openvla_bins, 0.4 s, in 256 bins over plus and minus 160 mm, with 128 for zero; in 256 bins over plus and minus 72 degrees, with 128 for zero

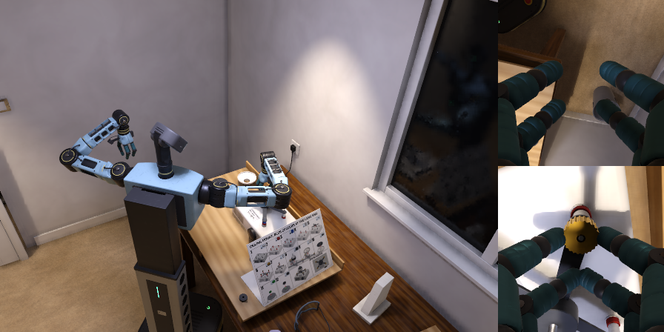R 92 135 2115, -2 80 60, 97 -13 21, 20, tips 18 -18 130, 19 18 131, -19 4 126, -19 -6 126. L -646 -65 2068, -3 80 60, -70 -44 56, 28, tips 19 22 131, 19 -22 131, -19 -21 131, -19 21 131. Base. Camera 1607, 3 -80 -60

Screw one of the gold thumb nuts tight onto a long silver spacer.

124 128 128 127 147 142 13 128 128 128 128 128 128 128 128 128 128 128 128 128 128 128 128 128 128 64 128 128 128 128 128 128 128 128 128 128 128 128 128 128 128
